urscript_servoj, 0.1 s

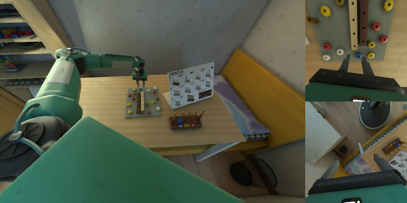R joints 7 113 20 120 -56 100 -144, 375 -417 463, 0 0 -100, 0 100 0, 110. L joints 87 51 -109 78 92 -70 46, 654 414 74, -1 1 -100, -33 94 1, 37. Torso joints 673. Base. Head 27 51. Camera 123 35 658, 56 29 -78, 45 -89 0
servoj([0.1254, 1.9652, 0.3518, 2.0960, -0.9802, 1.7535, -2.5145]) # right
rq_move(0) # right
servoj([1.5225, 0.8988, -1.8942, 1.3682, 1.6121, -1.2171, 0.8023]) # left
rq_move(170) # left
set_torso([0.673])
set_base([0.000, 0.000, 0.0000])
set_head([0.4697, 0.8886])

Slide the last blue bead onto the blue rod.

servoj([1.4915, 0.8889, -1.8868, 1.3043, 1.6203, -1.2006, 0.7582]) # left
set_base([0.000, 0.000, -0.0002])
set_head([0.4668, 0.8885])
